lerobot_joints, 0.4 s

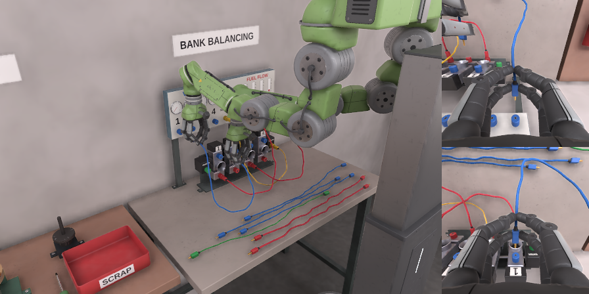R joints -43 16 52 30 41 -121 -7, 464 161 974, 0 0 -100, -2 100 0, 0, tips 18 -5 147, 18 8 148, -18 11 146, -18 -11 146. L joints 10 6 71 33 55 -142 -47, 563 288 1059, 1 0 -100, 3 100 0, 0, tips 19 4 147, 18 -11 148, -18 -12 146, -18 11 146. Torso joints 823. Base. Camera -441 892 1590, 73 -52 -43, -59 -81 -3
{"right_j1.pos": -43.2, "right_j2.pos": 15.9, "right_j3.pos": 52.4, "right_j4.pos": 29.8, "right_j5.pos": 41.3, "right_j6.pos": -121.2, "right_j7.pos": -6.7, "right_grip.pos": 0, "right_thumb_x.pos": 18.5, "right_thumb_y.pos": -4.6, "right_thumb_z.pos": 147.5, "right_index_x.pos": 18.4, "right_index_y.pos": 7.9, "right_index_z.pos": 147.7, "right_middle_x.pos": -18.4, "right_middle_y.pos": 11.3, "right_middle_z.pos": 145.8, "right_ring_x.pos": -18.4, "right_ring_y.pos": -11.4, "right_ring_z.pos": 145.6, "left_j1.pos": 10.5, "left_j2.pos": 5.7, "left_j3.pos": 71.5, "left_j4.pos": 33.1, "left_j5.pos": 55.3, "left_j6.pos": -141.8, "left_j7.pos": -47.0, "left_grip.pos": 0, "left_thumb_x.pos": 18.7, "left_thumb_y.pos": 4.4, "left_thumb_z.pos": 147.3, "left_index_x.pos": 18.4, "left_index_y.pos": -10.7, "left_index_z.pos": 148.1, "left_middle_x.pos": -18.4, "left_middle_y.pos": -11.7, "left_middle_z.pos": 145.8, "left_ring_x.pos": -18.4, "left_ring_y.pos": 11.1, "left_ring_z.pos": 145.8, "t1.pos": 823.2, "forward.pos": 0.0, "left.pos": 0.0, "turn_left.pos": 0.0}

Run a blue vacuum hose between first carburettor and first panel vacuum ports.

{"right_j1.pos": -42.6, "right_j2.pos": 18.1, "right_j3.pos": 49.5, "right_j4.pos": 29.1, "right_j5.pos": 40.2, "right_j6.pos": -119.2, "right_j7.pos": -8.4, "right_grip.pos": 0, "right_thumb_x.pos": 18.4, "right_thumb_y.pos": 24.2, "right_thumb_z.pos": 127.7, "right_index_x.pos": 18.4, "right_index_y.pos": -33.5, "right_index_z.pos": 117.2, "right_middle_x.pos": -18.4, "right_middle_y.pos": -25.5, "right_middle_z.pos": 121.2, "right_ring_x.pos": -18.4, "right_ring_y.pos": 25.0, "right_ring_z.pos": 121.9, "left_j1.pos": 10.3, "left_j2.pos": 8.2, "left_j3.pos": 69.4, "left_j4.pos": 32.1, "left_j5.pos": 54.8, "left_j6.pos": -141.0, "left_j7.pos": -47.4, "left_grip.pos": 0, "left_thumb_x.pos": 18.6, "left_thumb_y.pos": -25.6, "left_thumb_z.pos": 128.1, "left_index_x.pos": 18.4, "left_index_y.pos": 31.6, "left_index_z.pos": 118.1, "left_middle_x.pos": -18.4, "left_middle_y.pos": 25.4, "left_middle_z.pos": 122.1, "left_ring_x.pos": -18.4, "left_ring_y.pos": -26.1, "left_ring_z.pos": 122.1, "t1.pos": 823.2, "forward.pos": -0.3, "left.pos": 0.0, "turn_left.pos": 0.0}
